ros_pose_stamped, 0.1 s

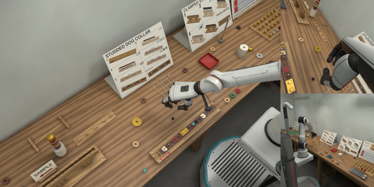R 513 346 158, 6 5 -100, 79 61 8, 9, tips 24 45 154, 25 89 157, 9 61 105, -14 57 94, -31 56 85. Base. Camera 135 929 1361, 40 -36 -85, -67 -74 0
pose: {position: {x: 0.5130, y: 0.3456, z: 0.1577}, orientation: {x: 0.439, y: 0.898, z: 0.035, w: 0.016}}
gripper: {position: 0.0093}
thumb: {thumb_x: 0.0240, thumb_y: 0.0446, thumb_z: 0.1544}
index: {index_x: 0.0247, index_y: 0.0890, index_z: 0.1569}
middle: {middle_x: 0.0093, middle_y: 0.0615, middle_z: 0.1052}
ring: {ring_x: -0.0138, ring_y: 0.0566, ring_z: 0.0941}
little: {little_x: -0.0305, little_y: 0.0557, little_z: 0.0846}
base: {forward: 0.0000, left: 0.0000, turn_left: 0.000}

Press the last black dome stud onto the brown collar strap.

pose: {position: {x: 0.5190, y: 0.3364, z: 0.1439}, orientation: {x: 0.407, y: 0.913, z: 0.035, w: 0.015}}
gripper: {position: 0.0096}
thumb: {thumb_x: 0.0238, thumb_y: 0.0443, thumb_z: 0.1546}
index: {index_x: 0.0244, index_y: 0.0884, index_z: 0.1568}
middle: {middle_x: 0.0092, middle_y: 0.0617, middle_z: 0.1055}
little: {little_x: -0.0303, little_y: 0.0550, little_z: 0.0840}
base: {forward: 0.0000, left: -0.0002, turn_left: 0.000}
